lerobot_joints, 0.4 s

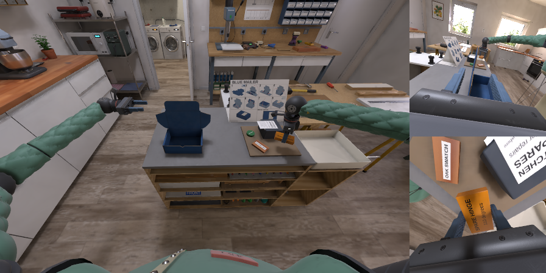R joints 83 70 -97 108 -100 85 -22, 686 -480 863, -6 -12 -99, 88 -47 0, 55. L joints 48 56 -50 84 157 -72 91, 813 322 1008, -4 -100 0, -100 4 0, 56. Torso joints 667. Base. Camera 144 -3 1428, 70 -2 -71, -3 -100 0
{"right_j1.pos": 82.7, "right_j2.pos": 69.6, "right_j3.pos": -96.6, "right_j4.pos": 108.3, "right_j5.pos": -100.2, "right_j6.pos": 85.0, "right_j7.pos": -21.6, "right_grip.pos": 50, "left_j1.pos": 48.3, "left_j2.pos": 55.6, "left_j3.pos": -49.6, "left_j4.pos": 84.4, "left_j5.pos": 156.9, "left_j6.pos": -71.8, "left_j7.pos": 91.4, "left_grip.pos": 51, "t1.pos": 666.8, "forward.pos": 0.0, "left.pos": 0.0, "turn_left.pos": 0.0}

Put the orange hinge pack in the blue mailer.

{"right_j1.pos": 84.7, "right_j2.pos": 65.2, "right_j3.pos": -97.0, "right_j4.pos": 114.0, "right_j5.pos": -102.6, "right_j6.pos": 85.9, "right_j7.pos": -31.5, "right_grip.pos": 45, "left_j1.pos": 48.2, "left_j2.pos": 55.5, "left_j3.pos": -49.6, "left_j4.pos": 84.2, "left_j5.pos": 156.9, "left_j6.pos": -71.8, "left_j7.pos": 91.3, "left_grip.pos": 51, "t1.pos": 668.3, "forward.pos": 0.0, "left.pos": 0.0, "turn_left.pos": 0.0}
